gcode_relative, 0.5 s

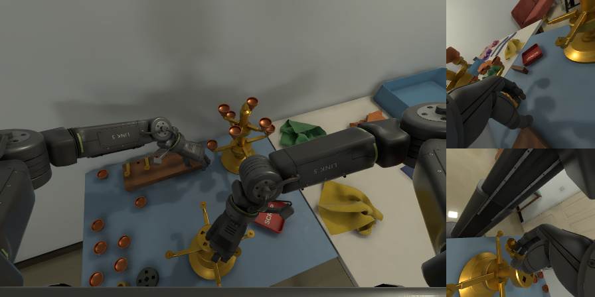R 222 -4 218, 6 14 -99, -87 49 2, 15, tips 12 25 105, 20 52 106, 5 53 106, -8 36 47, -18 35 43. L 494 92 108, 3 -1 -100, 9 100 0, 31, tips 13 -16 105, 20 -60 105, 5 -61 106, -8 -34 55, -18 -33 50. Base. Head 0 54. Camera 127 1 730, 58 0 -81, 0 -100 0

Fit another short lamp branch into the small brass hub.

T1 G91 G1 X8.2 Y-5.0 Z25.4 A-0.3 B0.2 C-3.3 S20.7
T1 M100 (thumb) 0.9 -0.3 0.0
T1 M100 (index) 0.1 1.4 0.0
T1 M100 (middle) 0.0 1.3 0.0
T1 M100 (ring) 0.1 -1.7 6.4
T1 M100 (little) -0.3 -1.4 4.6
T2 G91 G1 X78.0 Y43.2 Z-15.2 A0.3 B-4.3 C19.5 S16.5
T2 M100 (thumb) 0.0 -4.8 -0.4
T2 M100 (index) 0.0 4.2 0.1
T2 M100 (middle) 0.0 3.3 -0.4
